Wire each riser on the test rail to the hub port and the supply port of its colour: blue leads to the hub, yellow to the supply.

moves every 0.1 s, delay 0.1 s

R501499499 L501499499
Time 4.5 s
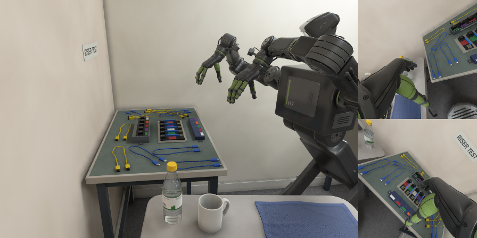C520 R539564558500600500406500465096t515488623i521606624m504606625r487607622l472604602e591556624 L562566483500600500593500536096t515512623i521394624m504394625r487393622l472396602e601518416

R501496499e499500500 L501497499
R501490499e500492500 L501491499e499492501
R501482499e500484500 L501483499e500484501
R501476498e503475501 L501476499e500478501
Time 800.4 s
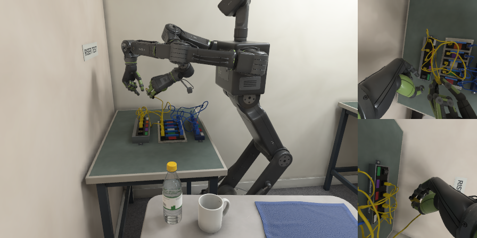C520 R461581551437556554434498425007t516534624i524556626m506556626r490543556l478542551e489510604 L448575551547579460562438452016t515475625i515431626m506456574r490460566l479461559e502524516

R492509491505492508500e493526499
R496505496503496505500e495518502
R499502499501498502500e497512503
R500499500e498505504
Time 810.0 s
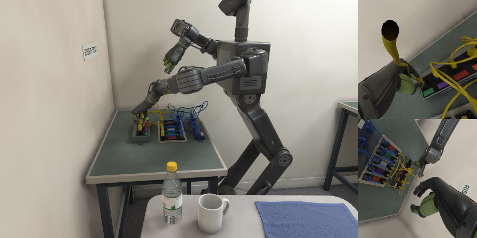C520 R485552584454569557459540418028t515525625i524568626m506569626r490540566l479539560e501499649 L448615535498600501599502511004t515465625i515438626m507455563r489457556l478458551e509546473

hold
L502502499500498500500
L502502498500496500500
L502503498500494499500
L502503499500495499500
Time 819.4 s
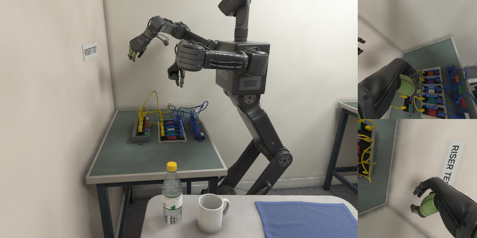C520 R439537596463568563431525432028t515525625i524568626m506569626r490540566l479539560e500503652 L503574572506600502544499410009t515471625i515436625m506457574r490460567l478461560e508528474

L528538524501516499500e488525523
L523539519501514499500e492524518
Re500499499 L518539514501513499500
L514537508501512499500
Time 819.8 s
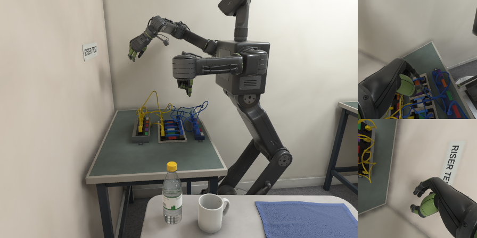C520 R439537596463568563431525432028t515525625i524568626m506569626r490540566l479539560e500504652 L514591582508600501522499403009t515471625i515436625m506457574r490460567l478461560e504538483

L509532505501510500500
L506531502501506500500
L504526501
L504522501
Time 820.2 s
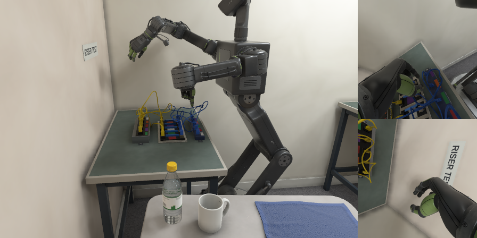C520 R439537596463568563431525432028t515525625i524568626m506569626r490540566l479539560e500503652 L517605584509600501510500400009t515471625i515436625m506457574r490460567l478461560e505547485

L503519500
L503516500
L502514499
L501508499
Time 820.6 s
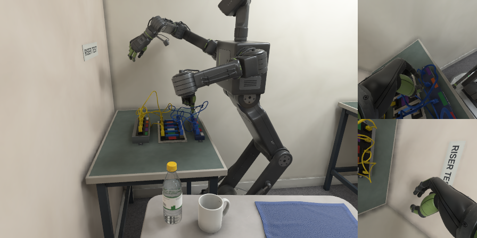C520 R439537596463568563431525432028t515525625i524568626m506569626r490540566l479539560e500503652 L518614584509600501510500400009t515471625i515436625m506457574r490460567l478461560e506553486

L501503499
hold
hold
hold
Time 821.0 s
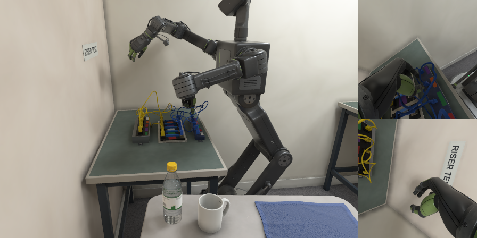C520 R439537596463568563431525432028t515525625i524568626m506569626r490540566l479539560e500503652 L518615584509600501510500401009t515471625i515436625m506457574r490460567l478461560e506554486

hold
hold
R502498498
hold
R501498498
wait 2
L502507499499500500500
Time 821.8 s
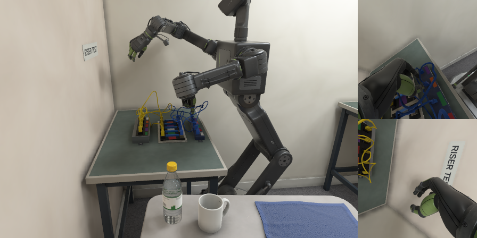C520 R439537595463568563431525432028t515525625i524568626m506569626r490540566l479539560e500502652 L518615584509600501510500401009t515471625i515436625m506457574r490460567l478461560e506554486

R502499499 L502514500499500499500
L502517500499500498500
L502517500499500499500
L502515499499500499500
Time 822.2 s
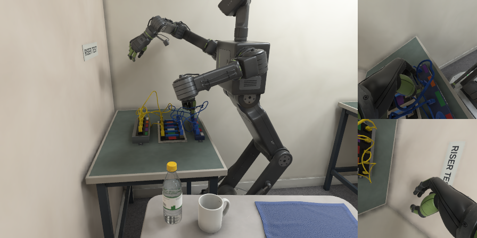C520 R439537595463568563431525432028t515525625i524568626m506569626r490540566l479539560e500502652 L518621584511599499510498401009t515471625i515436625m506457574r490460567l478461560e507558487

L502512499499500499500
L502506499
hold
Lm500499500
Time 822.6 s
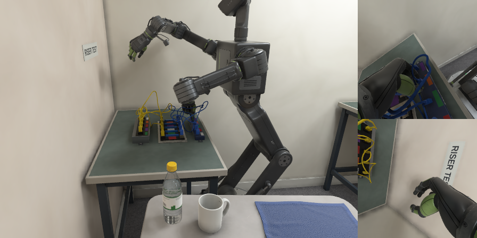C520 R439537595463568563431525432028t515525625i524568626m506569626r490540566l479539560e500502652 L519626584512599498510497401009t515471625i515436625m506457574r490460567l478461560e507559488

Lt500493500i500504500
hold
Lt500494500i500505500
Lt500494500i500505500
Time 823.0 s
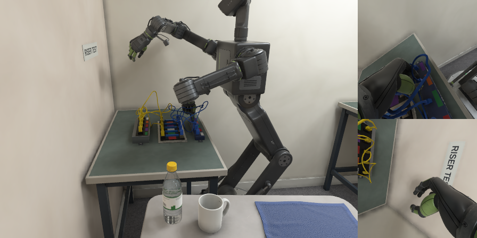C520 R439537595463568563431525432028t515525625i524568626m506569626r490540566l479539560e500502652 L519626584512599498510497401001t515464625i516440625m506456574r490460567l478461560e507559488

Lt500495500i500505500
Lt500498499i500502499
Lt501492498i501508498m500501499r500500499l501500499
Lt501487496i502512496m500500497r500500497l501500497
Lt501485495i502514495
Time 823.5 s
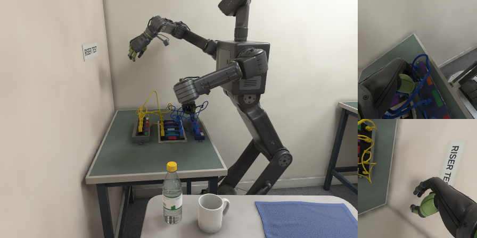C520 R439537595463568563431525432028t515525625i524568626m506569626r490540566l479539560e500502652 L519626584512599498510497401000t515462625i516443626m506456573r490460565l479461559e507559488

Lm500500497r500500497l501500497
Lm500500497r500500497l501500497
Lm500500497r500500497
Lm500500497r500500497l500500498
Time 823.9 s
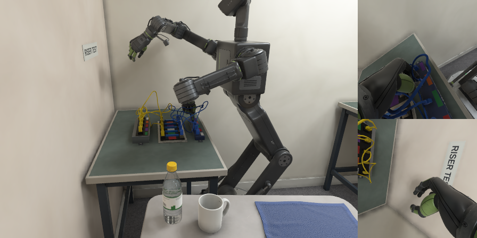C520 R439537595463568563431525432028t515525625i524568626m506569626r490540566l479539560e500502652 L519626584512599498510497401000t515462625i516443626m506456569r490460561l479461555e507559488

Lm500500497r500500497l500500498
hold
Lm500500497r500499498l500499498
L501500499
hold
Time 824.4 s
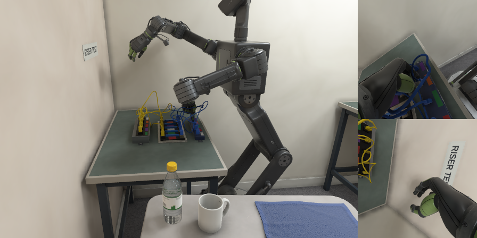C520 R439537595463568563431525432028t515525625i524568626m506569626r490540566l479539560e500502652 L519626584512599498510497401000t515462625i516443626m507456565r490459558l479460552e507559488

Lm500499498r500499499l500499499
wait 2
Lt503477491i504522491m500501500r499498500l500499500
Lt504466483i506532483
L501501499t505463480i507535480r499499499
L501503499t505463480i507535480
L501505499m500500499
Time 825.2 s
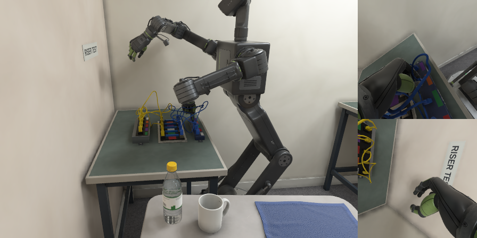C520 R439537595463568563431525432028t515525625i524568626m506569626r490540566l479539560e500502652 L519626584512599499510497401000t515461624i516444626m507455564r489457557l478458551e507560488

L501506499
L501508498
L500509498
hold
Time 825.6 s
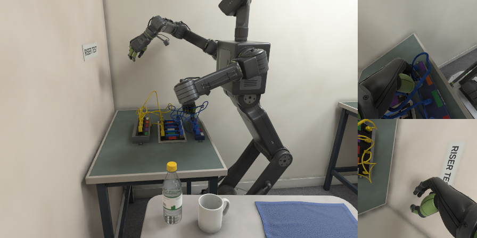C520 R439537595462568563431525432028t515525625i524568626m506569626r490540566l479539560e500502652 L519626584512599499510498401000t515460624i516444626m507455563r489457556l478458551e507560487

hold
hold
L501504499
L501500499
L501499499t503474488i505526487m500500502r500500501l500501501
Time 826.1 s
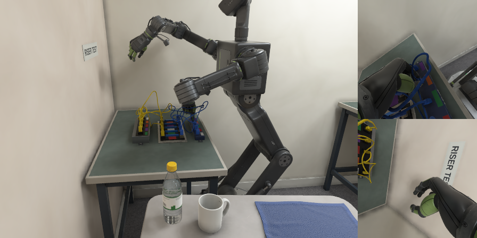C520 R439537595463568563431525432028t515525625i524568626m506569626r490540566l479539560e500503652 L519626584512599498510497401000t515460624i516443626m507455563r489457556l478458551e507560488

Lt501495496i501507496m500500504r501503504l501503503
Lt500509500i499493500m500502508r501502508l501502507
Lt500511500i499491500m499501509r500501507
Lt500511501i499490501m499500507l500500504
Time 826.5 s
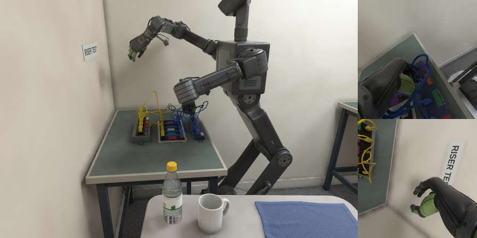C520 R439537595463568563431525432028t515525625i524568626m506569626r490540566l479539560e500502652 L519626584512599498510497401005t515468624i515438625m506457571r490460564l479461557e507560487

Lt500505500i500495500m500500505r500500502
Lt500501500i500499500m500499504l500500501
L502498500t500499500i500501500
L502492500
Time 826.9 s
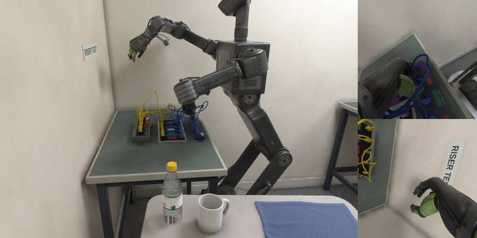C520 R439537595463568563431525432028t515525625i524568626m506569626r490540566l479539560e500502652 L519626584512599498510497401012t515472624i515434625m506456577r490460566l478461559e507560487

L501485500
L500476499m500500499
L499469499e494478499
L499462498m500500498e493470498
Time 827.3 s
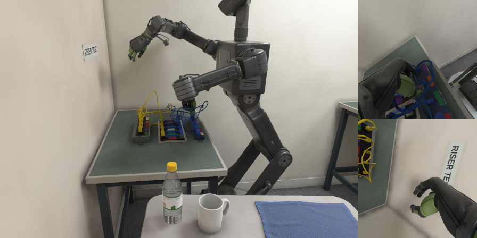C520 R439537595463568563431525432028t515525625i524568626m506569626r490540566l479539560e500502652 L519617584511599498510497401012t515472624i515434625m506456576r490460566l478461559e506554487

L498456498e494468497
L497451496e497470495
L496449495e499470494
L495449492e500467492
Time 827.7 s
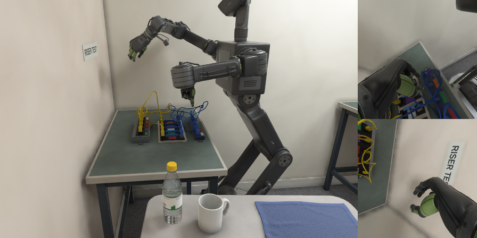C520 R439537595463568563431525432028t515525625i524568626m506569626r490540566l479539560e500502652 L517597583511599498510497401012t515472624i516435625m506456575r490460566l478461559e504540485

Re499504499 L493450489e502469489
L491452485499501500500
L488453482
L486463478
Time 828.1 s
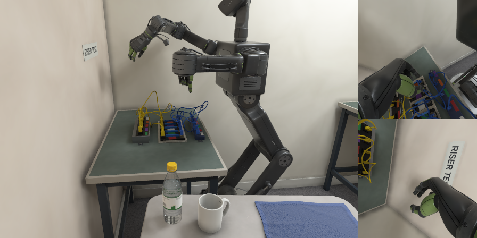C520 R439537595462568563431525432028t515525625i524568626m506569626r490540566l479539560e500503652 L512576577511599498509497401012t515472624i516435625m506456575r490460566l478461559e506528479

L486470477
L488479480
L491487485
L495493492
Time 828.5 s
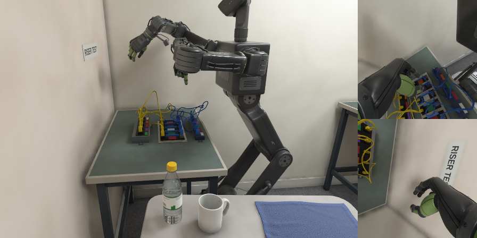C520 R439537595463568563431525432028t515525625i524568626m506569626r490540566l479539560e500503652 L507566569511599498509497400012t515472624i516435625m506456575r490460566l478461559e510526472

L498496496
hold
hold
hold
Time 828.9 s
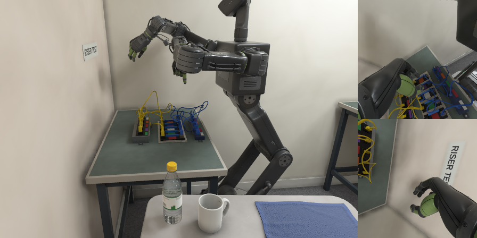C520 R439537595463568563431525432028t515525625i524568626m506569626r490540566l479539560e500503652 L506565568512599498509497401012t515472624i516435625m506456575r490460566l478461559e510526471

hold
hold
hold
hold
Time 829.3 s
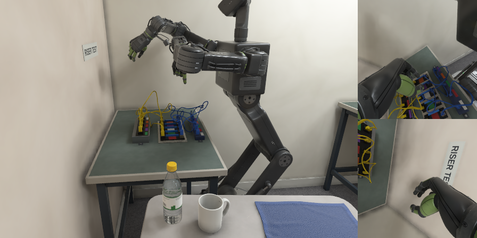C520 R439537595463568563431525432028t515525625i524568626m506569626r490540566l479539560e500503652 L506566568512599498510497401012t515472624i516435625m506456575r490460566l478461559e510526471

hold
hold
hold
hold
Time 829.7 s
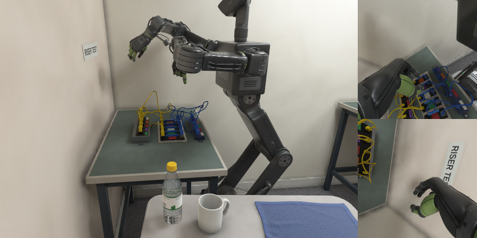C520 R439537595463568563431525432028t515525625i524568626m506569626r490540566l479539560e500503652 L506566568512599498509497401012t515472624i516435625m506456575r490460566l478461559e510526471

done
